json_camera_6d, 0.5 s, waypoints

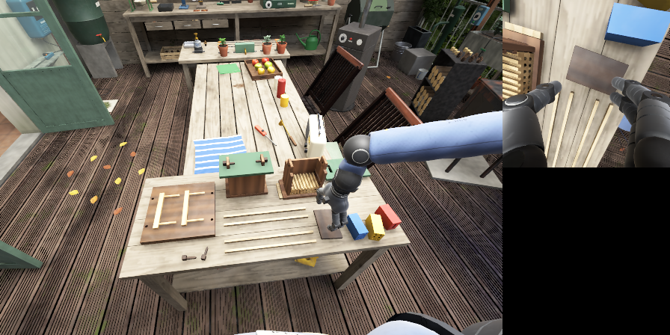R 304 181 887, 4 57 82, 32 77 -55, 89, tips 0 -56 178, 15 54 179, -15 56 179. Base. Camera 863, 0 -68 -73
{"arm": {"position": [0.304, 0.181, 0.887], "rotation": [0.946, -0.284, 0.157, 0.322, 0.771, -0.550], "gripper": 0.089, "thumb": [0.000, -0.056, 0.178], "index": [0.015, 0.054, 0.179], "middle": [-0.015, 0.056, 0.179]}, "base": [0.000, 0.000, 0.000]}

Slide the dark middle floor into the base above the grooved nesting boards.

{"arm": {"position": [0.301, 0.177, 0.887], "rotation": [0.912, -0.360, 0.195, 0.409, 0.761, -0.504], "gripper": 0.082, "thumb": [0.000, -0.055, 0.177], "index": [0.015, 0.047, 0.178], "middle": [-0.015, 0.050, 0.178]}, "base": [0.000, 0.000, 0.000]}
